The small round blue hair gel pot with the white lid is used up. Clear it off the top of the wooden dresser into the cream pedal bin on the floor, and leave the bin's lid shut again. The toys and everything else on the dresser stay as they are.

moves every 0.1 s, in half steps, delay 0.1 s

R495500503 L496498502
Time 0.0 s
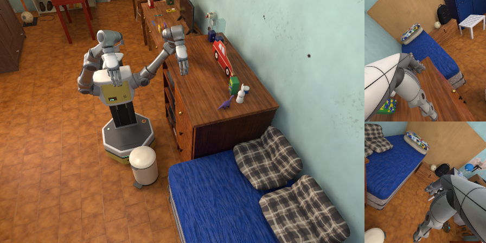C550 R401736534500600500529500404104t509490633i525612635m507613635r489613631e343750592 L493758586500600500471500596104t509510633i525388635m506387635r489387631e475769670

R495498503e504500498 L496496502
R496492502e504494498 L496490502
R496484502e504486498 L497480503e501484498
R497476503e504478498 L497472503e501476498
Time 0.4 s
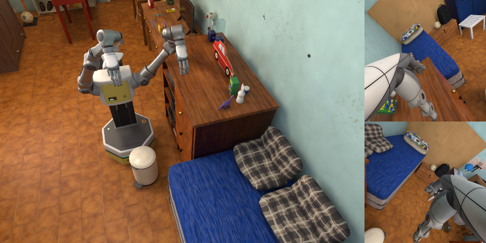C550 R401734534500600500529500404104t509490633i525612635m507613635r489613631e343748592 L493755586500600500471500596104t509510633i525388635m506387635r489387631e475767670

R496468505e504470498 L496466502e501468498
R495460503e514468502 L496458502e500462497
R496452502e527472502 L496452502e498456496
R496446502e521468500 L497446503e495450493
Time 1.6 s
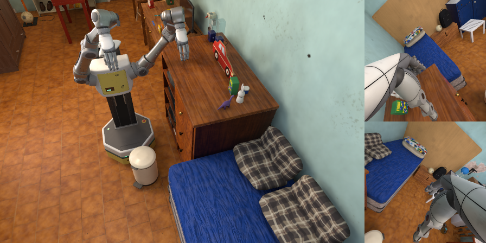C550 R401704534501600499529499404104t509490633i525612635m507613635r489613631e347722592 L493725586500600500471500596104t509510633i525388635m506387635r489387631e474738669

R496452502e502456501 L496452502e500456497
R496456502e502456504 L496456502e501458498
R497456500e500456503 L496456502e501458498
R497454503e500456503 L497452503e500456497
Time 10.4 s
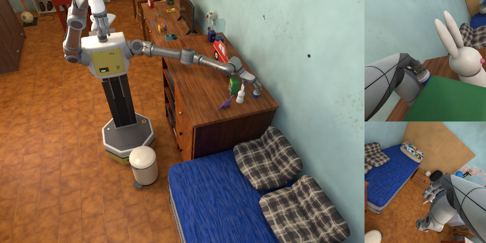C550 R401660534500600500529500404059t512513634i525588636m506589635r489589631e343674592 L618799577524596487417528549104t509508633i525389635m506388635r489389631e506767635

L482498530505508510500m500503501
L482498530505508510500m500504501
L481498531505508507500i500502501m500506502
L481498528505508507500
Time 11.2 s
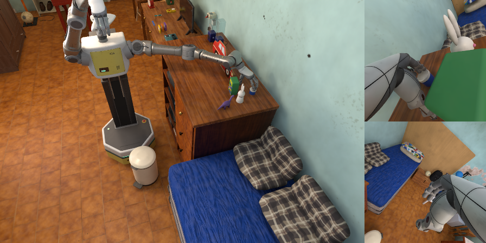C550 R401660534500600500529500404059t512513634i525588636m506589635r489589631e343674592 L613797587514598490421517559103t509508633i525390636m507387635r489389631e508764645

L483500528506508508500m499508501
L483500525506506508500
L485500517m500508501
L489502509
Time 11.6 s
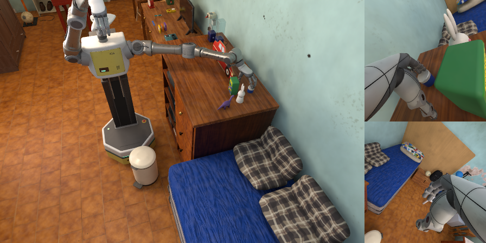C550 R401660534500600500529500404059t512513634i525588636m506589635r489589631e343674592 L612797591511599492423513563102t509508633i525390636m506390635r489389631e508762647

L492504506502500504500i500499500
hold
Lm500505502
Lm500504502
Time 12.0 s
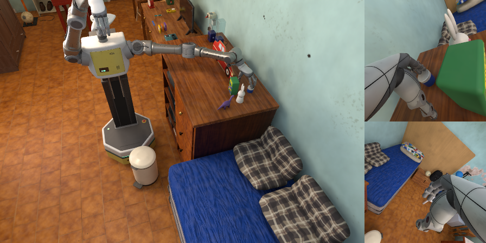C550 R401660534500600500529500404059t512513634i525588636m506589635r489589631e343674592 L612797591510599492423513563101t509508633i525390636m506391635r489389631e508762646

L493502502t501496501i501500500m500506501r500502500
L494494498497494503500t501493501i500503500m500508500r500506500
L498490493495488503500t502490500i500507499m500510499r500509500
L502488491490480502500t502490500i500507499m500510500r500510500
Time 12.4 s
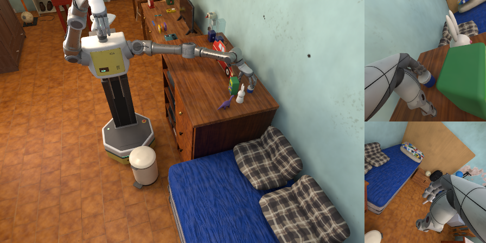C550 R402660534500600500529500404059t512513634i525588636m506589635r489589631e343674592 L613796590509599490420514558084t510499634i525398637m506400635r489397631e508762645

L506490490486476501500t501492500m500505500r500510500
L508492494484474500500t501497500i500505499m500505500r500505500
L507496498486476501500t501497500r500505500
L509500502486476501500t500497500i500505500e500506494
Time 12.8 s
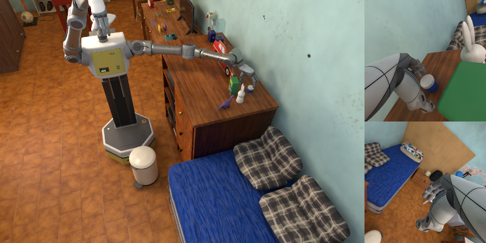C550 R401660534500600500529500404059t512513634i525588636m506589635r489589631e343673592 L616795588511598481410518540072t511493634i525404635m506406635r489406631e508763645

L510502504487478499500t500499500i500502500r500502500
L510502504489480498500t500489500i500507501m500504500
L507502501489482501500t500499500i500502500m500501500
L506504502489482501500m500499500
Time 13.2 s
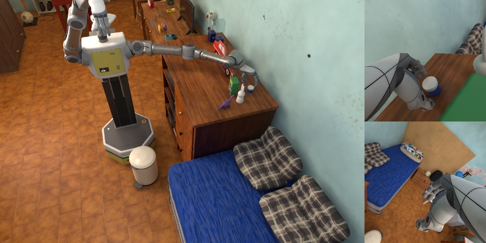C550 R402660534500600500529500404059t512513634i525588636m506589635r489589631e343674592 L619796588514596474405520525063t512488634i525408636m506408635r489407631e508765644

L504504501490484499500m500498500
L503508500491484498500
L501512498493486499500
L499520492494490500500
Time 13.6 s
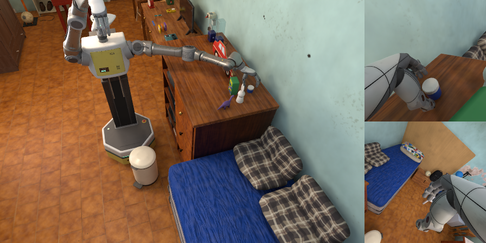C550 R401660534500600500529500404059t512513634i525588636m506589635r489589631e343674592 L621798587517594471403522514067t512491634i525407635m506407635r489407631e508767643

L496520489494492500500
hold
hold
hold
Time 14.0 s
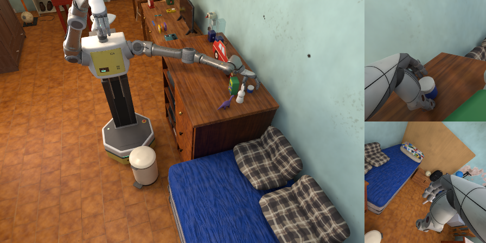C550 R402660534500600500529500404059t512513634i525588636m506589635r489589631e343674592 L622801585518593469403522510067t512491634i525407635m506407635r489407631e507769641

hold
hold
L493498502
L492498501
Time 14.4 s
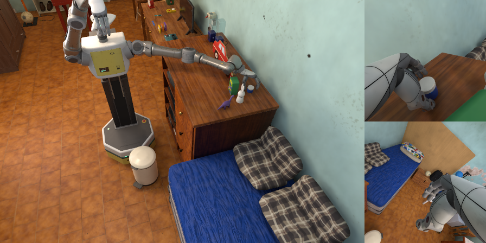C550 R401660534500600500529500404059t512513634i525588636m506589635r489589631e343674592 L622801585518593469403522510067t512491634i525407635m506407635r489407631e507769641

L492498501
hold
hold
hold
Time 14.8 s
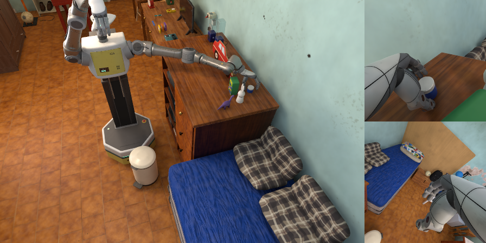C550 R401660534500600500529500404059t512513634i525588636m506589635r489589631e343674592 L622801585518593469403522510067t512491634i525407635m506407635r489407631e507769641

Li500501500m500501500r500501500
Lt501497500i500505500m500505500r500504500
Lt501496500i500505500r500505500
Li500505500m500505500r500505500
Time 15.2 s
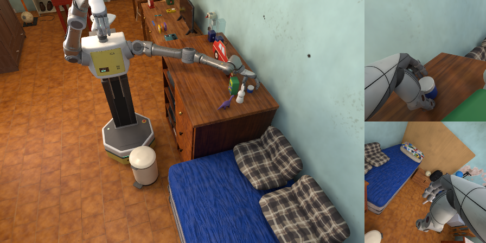C550 R401660534500600500529500404059t512513634i525588636m506589635r489589631e343674592 L622801585518593469403522510060t512488634i525412635m506411635r489411631e507769641

Lt501496500i500505500m500505500r500505500
Lt501496500i500505500m500505500r500505500
Lt501496500i500505500m500505500r500505500
Lt501496500i500505500m500505500r500505500
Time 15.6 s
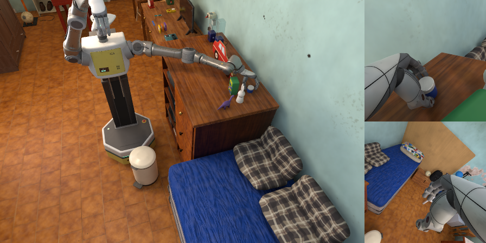C550 R401660534500600500529500404059t512513634i525588636m506589635r489589631e343674592 L622801585518593469403522510049t513483634i525418635m506418635r489417631e507769641

Lt501496500i500505500m500505500r500505500
Lt501496500i500505500m500505500r500505500
Lt501496500i500505500m500505500r500505500
Lt500500499i500499500m500505500r500505500
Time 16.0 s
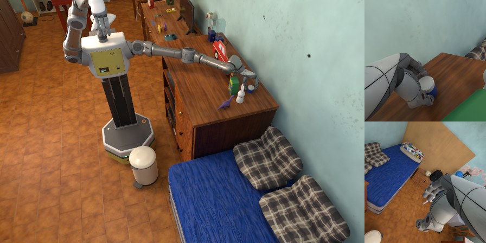C550 R401660534500600500529500404059t512513634i525588636m506589635r489589631e343674592 L622801585518593469403522510041t513481634i525423636m506423636r489424631e507769641

Lt500498500i500501500m500501500r500506500
Lt501492499i500504499m500501499
Lt501486498i499507499m500502499
Lt501484497i499508498m500504498
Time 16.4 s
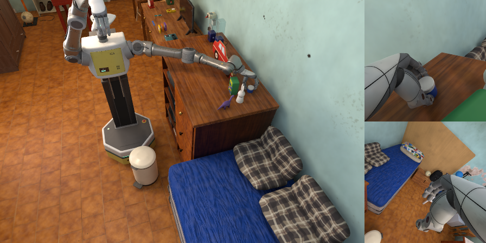C550 R402660534500600500529500404059t512513634i525588636m506589635r489589631e343674592 L622801585518593469403522510040t514479634i525423635m506424635r489429631e507769641

L492494503t501486498
R496514499499494502500 L492478503t501486498i499509499m500505499r500501500
R497530492499486502500 L492458503t501485497
R492544482499478504500 L487430499t501486497i499509498
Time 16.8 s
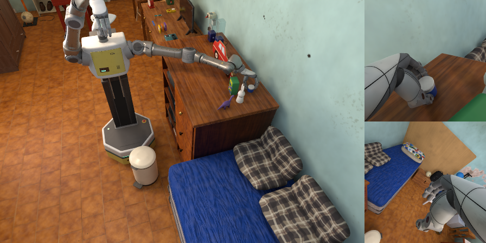C550 R402664533498600500535500406059t512513634i525588636m506589635r489589631e335671590 L622796585517593469403521510039t514478634i525423636m506424635r489430631e507767641

R493556478499472504500 L484408494500498497500t501486498
R498566475499468507500 L481400491498498496500t501486498
R503568476499464507500e456508459 L479398487498498496500t501485497
R504566477499464507500e463514457 L473398482498498493500t501485497
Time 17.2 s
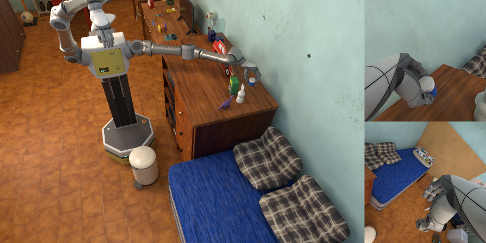C550 R402676527493600498554502416059t512513634i525588636m506589635r489589631e321670581 L619777582520593469403524509038t514479634i525424635m506424635r489430631e507759640

R502564480496464507500e468522448 L464400477498498493500t501485497
R499562480496464507500e472526447 L454404470497500492500t501485497e501474511
R496560480499464507500e480524453 L447408464496502489500t500485497
R496558483498464509500 L438420459498504487500t500485497
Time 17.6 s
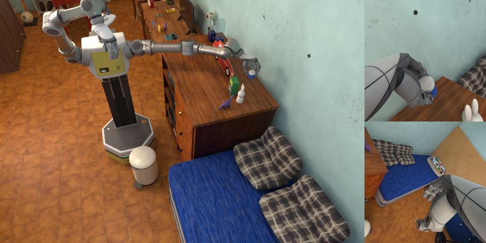C550 R403692522487599493577505436059t512513634i525588636m506589635r489589631e313674571 L610754574528590467406532508038t514479634i525424635m506424635r489430631e507753644

R498558485496464507500 L429432454498504487500t500485497
R499556486496464507500 L423446448496506486500t500485497
R499558486498466509500 L417456446498510485500t500485497
R498556487498466509500 L410472445499512483500t500485497
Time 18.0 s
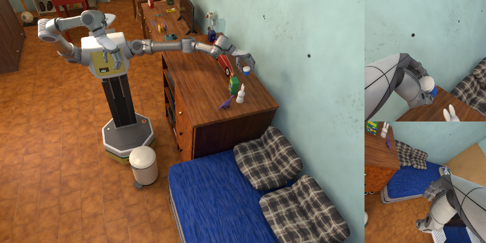C550 R403703518484598487589509455059t512513634i525588636m506589635r489589631e309680563 L596744564535587465410541511038t514479634i525424635m506424635r489430631e508753649

R495554488496466510500e499526467 L407482445499514483500t500485497e501506520
R495554488496464510500e502526470 L406492447499516483500t500485497e501506517
R495554490496464510500 L405502448499518483500t500485497
R497554492495466509500 L405512448500520482500t500485497
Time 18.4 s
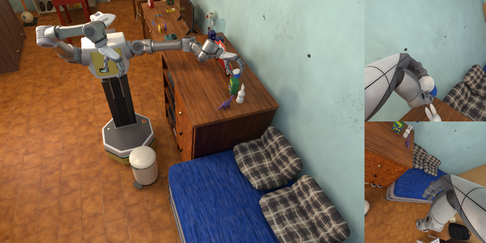C550 R403715515481596479597515480059t512513634i525588636m506589635r489589631e307685556 L577742552543581460418553520038t514479634i525424635m506424635r489430631e508754654

R495554490495466509500 L405518448503522481500t500485497
R494554492496466510500 L406524449503524481500t500485497
R494552492496466510500 L406530452503526481500t500485497e502524501
R494552495495464509500 L406534455505528483500t500485497e502524501
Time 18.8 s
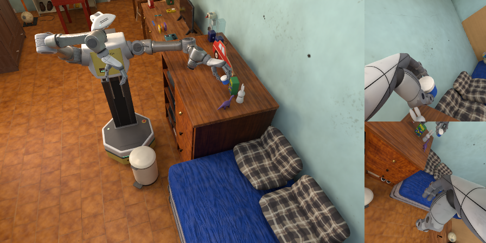C550 R403727512480593471597522505059t512513634i525588636m506589635r489589631e307692549 L557747541548575455431564534038t514479634i525424635m506424635r489430631e508758656

R493552496495464509500e504528477 L409538458506528481500t500485497e501526496
R491554495494466510500 L409542458506528481500t500485497e502530491
R491554495494466510500 L409544458506530481500t500485497e502530489
R491554495494466510500 L412548460509532481500t500485497
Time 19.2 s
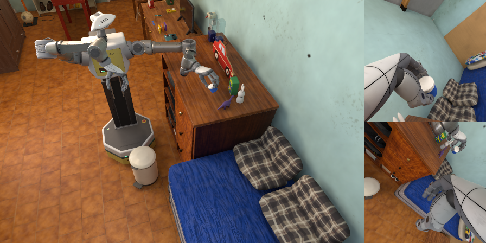C550 R402740510483590460590531531059t512513634i525588636m506589635r489589631e306697545 L536757530548570447452572551038t514479634i525424635m506424635r489430631e508763655

R491554495494466510500 L414550462509532481500t500485497
R491554498494466510500 L417550467509532481500t500485497
R490558499494466510500 L419552468509532481500t499485497
R489558498494466510500e504528480 L423550470510530482500t499485497
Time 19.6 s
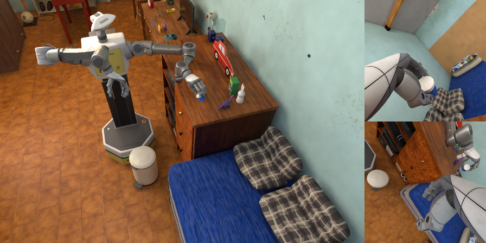C550 R401753509487586451576540551059t512513634i525588636m506589635r489589631e306704540 L518767522546567441476573564038t514479634i525424635m506424635r489430631e508770654

R487558499494466510500e505526483 L424552471510532482500t499485497
R487558499492466509500 L426552472510532482500t499485497
R487560499491466511500 L427554474513532482500t499485497
R486558501491466511500 L429552475513530482500t499485497
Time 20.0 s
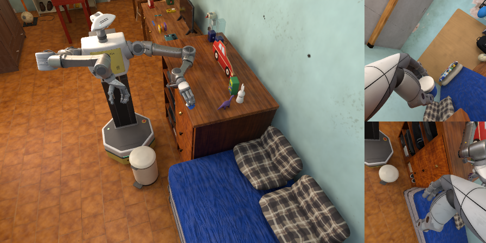C550 R399766508494582444557549566059t512513634i525588636m506589635r489589631e305710536 L503779516541566437501569573038t514479634i525424635m506424635r489430631e507775650

R486562504491466511500 L429554478513530485500t499485497e497510476
R485562502492466509500 L429554478513532485500t499485497
R485562502492466509500e501526487 L432554477515532483500t499485497
R483566504489466509500 L433556479515530483500t499485497
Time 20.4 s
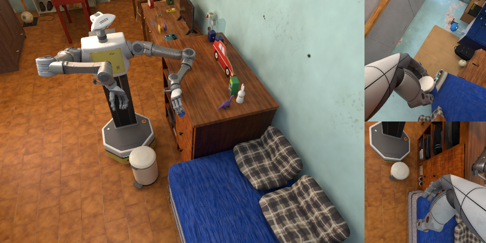C550 R397779508504578438535557574059t512513634i525588636m506589635r489589631e304716533 L488792510535568435526559576038t514479634i525424635m506424635r489430631e507777646

R482568505489466509500 L434558482516530485500t499485497
R481568507489466509500 L434558482516530485500t499485497
R481570507489466509500 L432558480516530485500t499485497
R479572508488466508500e495532488 L432560483518528486500t499485497
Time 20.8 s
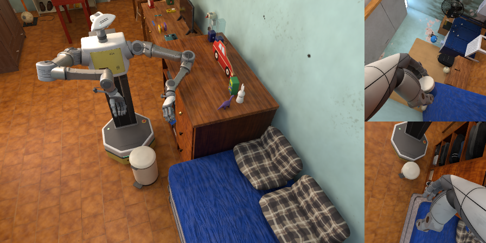C550 R394795509515573434511565575059t512513634i525588636m506589635r489589631e302723530 L474805506530572437549546574038t514479634i525424635m506424635r489430631e506777638

R478574510488466508500 L434562484519528485500t499485497
R475574513488468508500 L432564486519528485500t499485497
R474578514488468508500 L432566486519528485500t499485497
R474580514486466507500 L434568487522526484500t499485497
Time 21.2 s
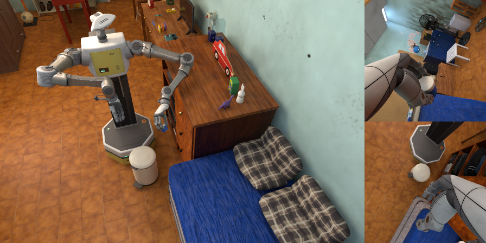C550 R390809510525569432492572569059t512513634i525588636m506589635r489589631e300730528 L461818503526576441566531569038t514479634i525424635m506424635r489430631e504774627

R473582516486466507500e494542489 L434570490522526484500t499485497
R471584517486466507500 L433574492523526486500t499485497
R470586522485466505500 L433578494523524486500t499485497e466466417
R469588523485468505500 L433578497524522484500t498485497e459468413
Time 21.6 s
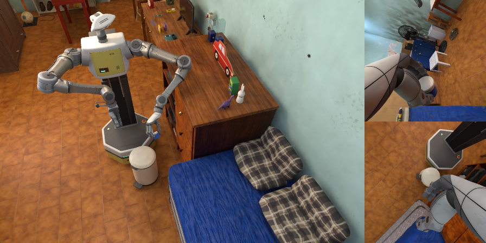C550 R385830514541562433470578554059t512513634i525588636m506589635r489589631e297740525 L446838501525583450582509557038t514479634i525424635m506424635r489430631e498768611

R466588523485468505500 L436580497527520484500t498485497e449474407
R465590528483468504500 L438584501527518484500t498485497i500508498e440476405
R462594531483468504500 L441586507527516484500t498485497e432476405
R461594532483466501500 L446588513529514485500t498485497e423478406
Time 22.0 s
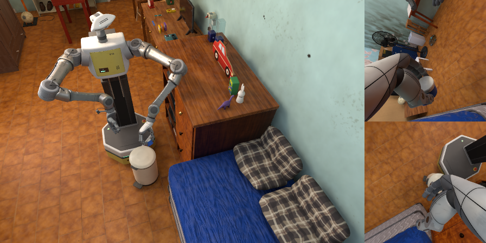C550 R378850520555556438456582535059t512513634i525588636m506589635r489589631e294755524 L433857501530588464588489545038t514479634i525424635m506424635r489430631e487764593

R460594534483466501500 L452590519530512484500t498485497i499508499
R458594535483468501500 L461590527531508482500t498485497
R460592537483470501500 L471584533531502482500t498486497
R461588538483472501500 L485574538529498483500t498486497e418504442
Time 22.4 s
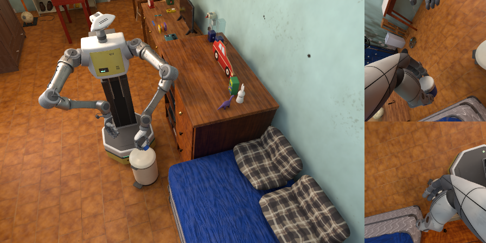C550 R370870528568549446449585513059t512513634i525588636m506589635r489589631e287774525 L427877508540590483588468536038t514479634i525424636m506424635r489430631e469761576

R464580538484474500500 L494562540527496484500t498486497e439520460
R472562532487480499500 L500548537522494487500t498486497m500505498e465530480
R480542523490486499500 L503530530515494492500t498486497e479528487
R489524512494492500500 L503516518510498495500t498486497
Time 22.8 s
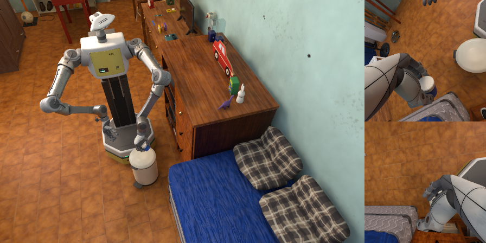C550 R365882533575545451449586500059t512513634i525588636m506589635r489589631e282788529 L427886514547588497583457534038t514479634i525424636m507424635r489430631e461765571

R496508505 Lt498485497
L500496503t498485497
Lt498486497m500505499
Lt498486497
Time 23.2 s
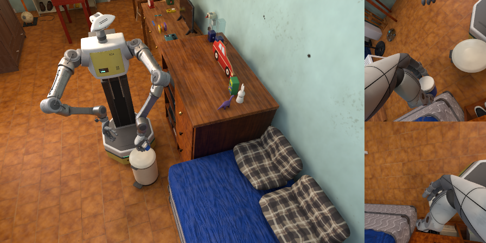C550 R365883534575545451448586499059t512513634i525588636m506589635r489589631e282789529 L427886515548588499583455533038t514479634i525424636m507424635r489430631e460766570

Lt498486497
L500498503t498486497
R500496503 L505500504t498486497
L506500502t498486497
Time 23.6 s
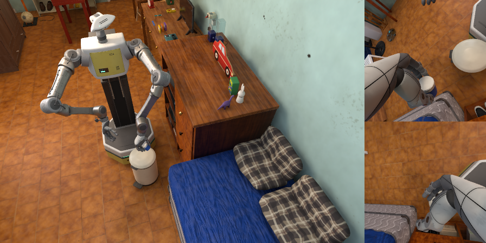C550 R365883534575545452448586499059t512513634i525588636m506589635r489589631e282789529 L428887515548588499583455533038t514479634i525424636m507424635r489430631e460766570

Lt498486497
Lt498486497
Lt498486497
Lt498486497
